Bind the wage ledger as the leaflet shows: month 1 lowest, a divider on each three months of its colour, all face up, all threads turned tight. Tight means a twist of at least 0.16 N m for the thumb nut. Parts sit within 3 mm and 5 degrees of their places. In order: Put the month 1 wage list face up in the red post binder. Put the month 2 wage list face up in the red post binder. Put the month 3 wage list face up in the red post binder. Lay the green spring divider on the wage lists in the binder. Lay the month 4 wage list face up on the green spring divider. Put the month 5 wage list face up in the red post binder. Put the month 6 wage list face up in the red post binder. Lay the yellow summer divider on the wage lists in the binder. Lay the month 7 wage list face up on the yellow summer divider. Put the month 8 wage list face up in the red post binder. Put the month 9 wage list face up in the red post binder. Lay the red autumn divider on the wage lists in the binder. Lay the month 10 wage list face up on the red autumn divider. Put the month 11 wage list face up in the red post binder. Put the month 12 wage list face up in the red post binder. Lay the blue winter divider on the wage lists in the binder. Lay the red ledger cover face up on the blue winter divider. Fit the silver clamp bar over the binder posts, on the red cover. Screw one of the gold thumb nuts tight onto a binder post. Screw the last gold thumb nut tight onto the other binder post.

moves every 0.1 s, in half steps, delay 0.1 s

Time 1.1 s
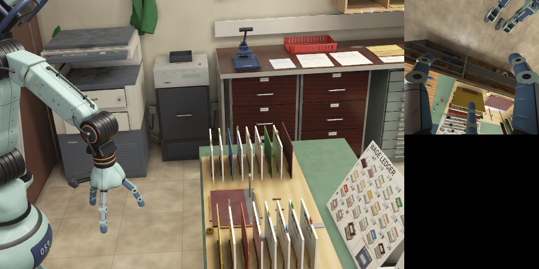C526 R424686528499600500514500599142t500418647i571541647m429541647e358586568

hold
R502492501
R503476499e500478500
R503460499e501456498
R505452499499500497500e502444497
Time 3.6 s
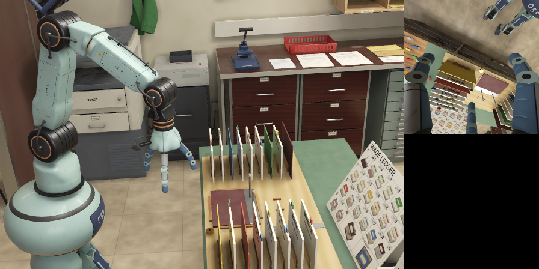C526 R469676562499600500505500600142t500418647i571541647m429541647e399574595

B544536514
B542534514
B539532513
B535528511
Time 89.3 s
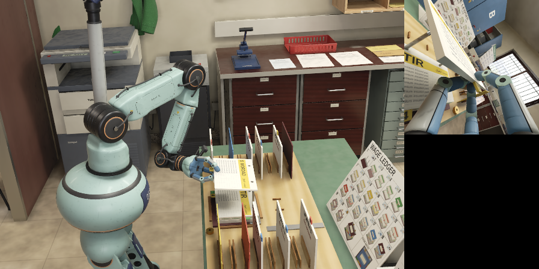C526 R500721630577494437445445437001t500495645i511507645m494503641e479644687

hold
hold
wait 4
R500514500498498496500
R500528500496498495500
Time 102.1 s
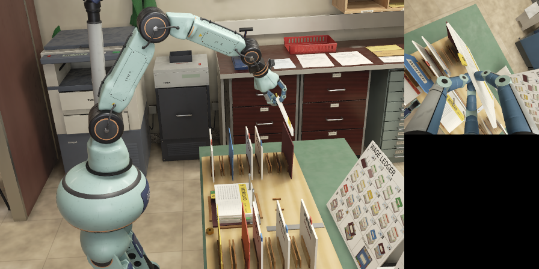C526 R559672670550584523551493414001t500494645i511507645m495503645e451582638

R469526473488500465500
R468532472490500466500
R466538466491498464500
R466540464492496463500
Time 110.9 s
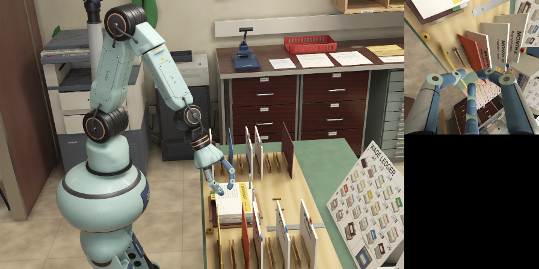C526 R502702571532589467554454430025t500479647i518511646m482510647e437576617

R486498464479520525500
R488504465479520525500
R490514466479520525500
R491536472481518521500
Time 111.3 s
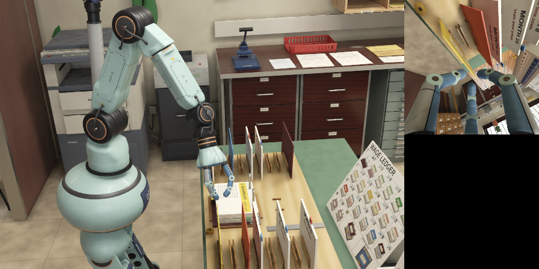C526 R498704562508585448552452429025t500479647i517511646m483510647e445579616

R491554479484516516500
R495554488
R499544497496502502500
R499524502
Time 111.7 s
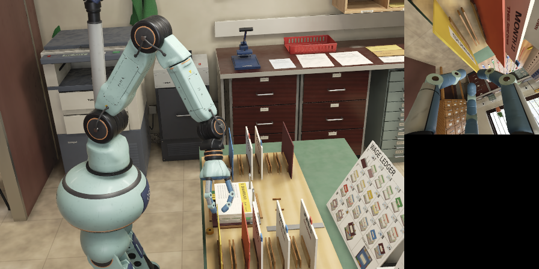C526 R497714560500582443551450429025t500479647i517511646m482510647e457587613

R499508502
hold
hold
R500512500
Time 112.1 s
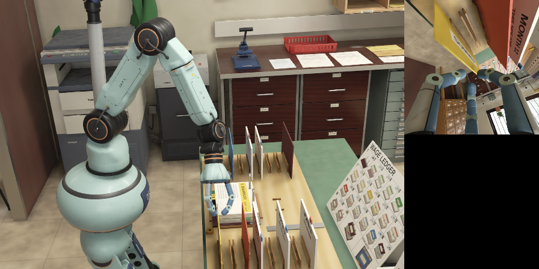C526 R497714560500582442551450429025t500479647i517511646m482510647e458587613

R500524500
R500530500
R502530501t500504500i497498501m503498500
R499528502t500506497i494496497m508495496
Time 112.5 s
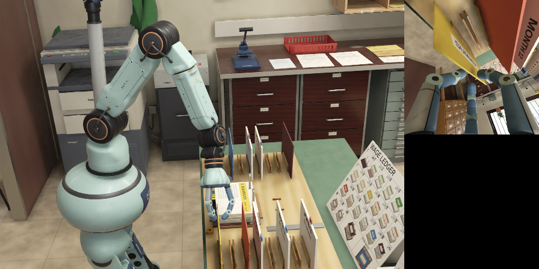C526 R497720560500582442550450429024t500480647i517510646m483510647e462591611

R500524500t500503500i497498500m502498500
R500522500t500507497i492495496m509495496
R500518500t500497501i502501501m498501501
R500512500t500505498i494496497m507496497
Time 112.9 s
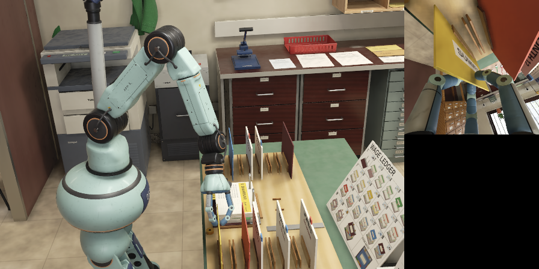C526 R497725560500582442551450430010t500486645i511506644m490506644e466594610

Rt500497502i504502502m496503502
hold
Rt500501502i500500503m500500503
Rt500504500i498499501m502499501
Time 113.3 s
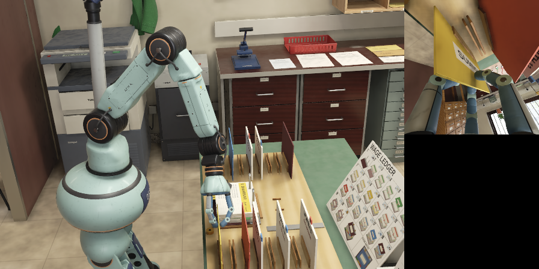C526 R497726560500582443551450430015t500484647i514508646m487508646e466594610

Rt500505500i496498500m504498500
Rt500505500i495497500m505497500
Rt500504500
Rt500505500i499500500m504497500
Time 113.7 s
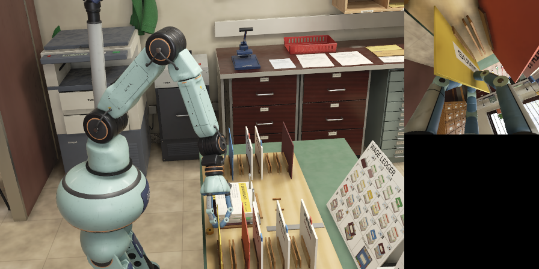C526 R497725560500582443551450430005t500490647i510506647m491505647e466594610

Rt500506500i500500499m500500499
Rt500503499i497498498m503499498
Rt500508494i486491492m513493492
Rt500516489i475486484m523487484
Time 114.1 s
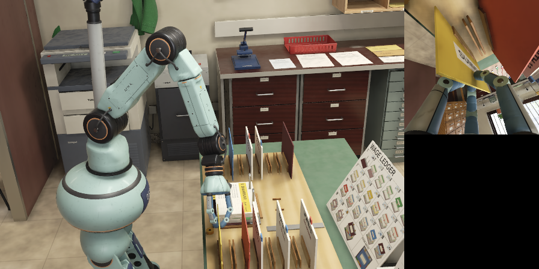C526 R497726560500582443551450430002t500493647i510506647m493504646e466594610

Rt500522485i470482476m528483477
Ri471484477m527485478
Rt500521486
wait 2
R500480500
R499456502
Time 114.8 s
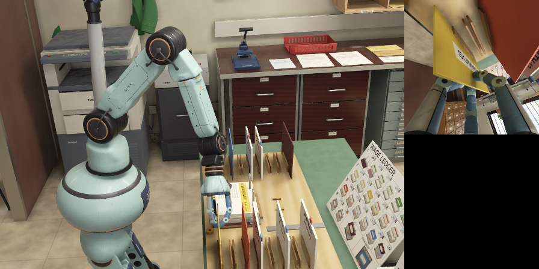C526 R497724560501582443551450430000t500493646i509504646m495502645e465593610

R499432506
R500416512
R500408523
R500404535
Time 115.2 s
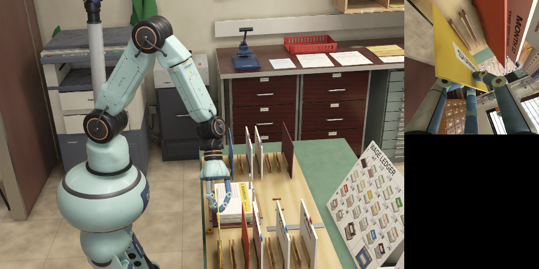C526 R497707563501582443551450430000t500493646i509504646m495502645e452583616

R499404541
R500404544
R500402544
R504406541503500499500
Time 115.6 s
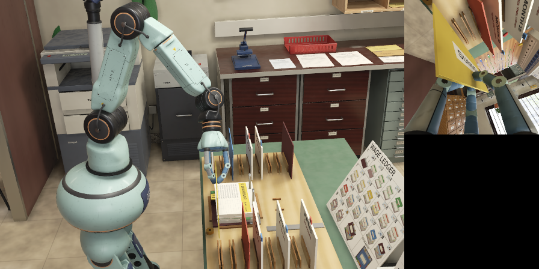C526 R497683573501582443551450430000t500493646i508504646m495502645e435575624

R514420536511498490500
R524440530518494481500
R530462520522492474500
R533478515522492471500
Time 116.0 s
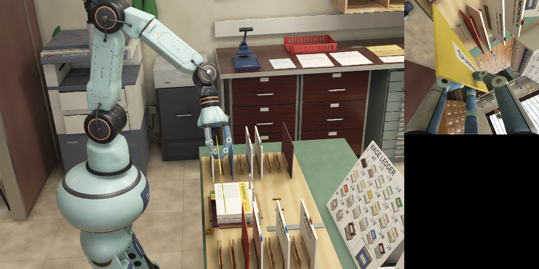C526 R503672580517588455546453425000t500493646i508504646m495502645e422571627

R536490514520494470500
R538496515518494469500
R538502515516492468500
R537508517515492467500
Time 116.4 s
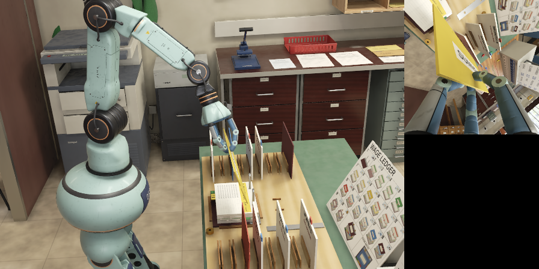C526 R510672583536587466540453421000t500493646i508504646m495502645e418571628

R538516518511494465500
R540522519509494464500
R539526520508496463500
R539528520506496462500
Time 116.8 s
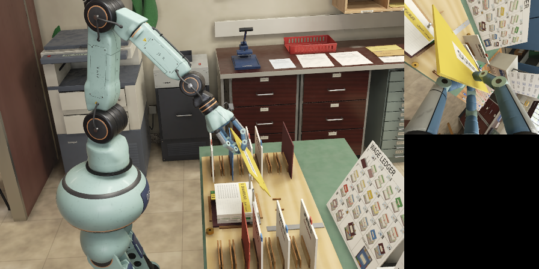C526 R520675587559577475531450419000t500493646i508504646m495502645e421571627

R539534528506496462500
R538540534506498462500
R539542541505502464500
R538544550503506463500
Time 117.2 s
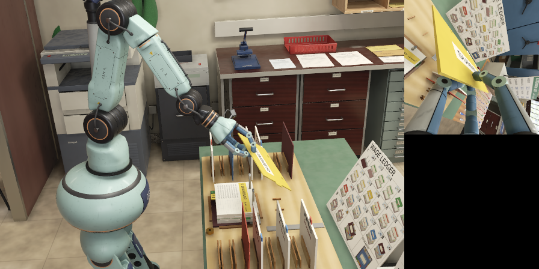C526 R529683594577559478517447417000t500493646i508505646m495502645e433574624

R533548559501510463500
R526552563497514466500
R513554570495518469500
R498552575492520470500
